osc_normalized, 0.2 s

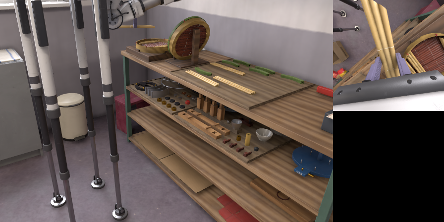R 514 249 1059, -1 -1 -100, 46 89 -1, 38. Base. Camera -412 -1375 1365, 53 72 -44, 81 -58 2

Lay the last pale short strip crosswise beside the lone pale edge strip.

[0.228, 0.236, -0.103, 0.005, 0.004, 0.163, 0.48, 0.000, 0.000, 0.000]
